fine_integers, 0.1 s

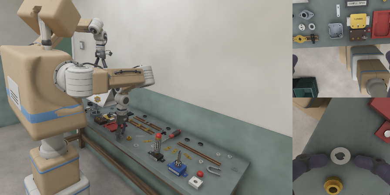R 344 -106 5, 0 0 -100, 85 53 0, 34, tips 0 -26 130, 0 25 131. L 400 206 326, 0 0 -100, 0 -100 0, 126, tips 0 75 146, 0 -74 147. Base. Camera -239 -834 569, 69 65 -32, 70 -71 7
34383,-10582,478,-15208,-27486,4,3399,0,-2572,12963,0,2487,13085,40029,20625,32623,31413,-5,-30,12610,0,7457,14601,0,-7403,14656,0,0,0

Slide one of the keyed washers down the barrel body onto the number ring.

34338,-10563,-186,-15214,-27502,-52,3367,0,-2568,12963,0,2459,13073,39999,20612,32639,31419,-5,-28,12610,0,7457,14601,0,-7403,14656,-5,-19,-1
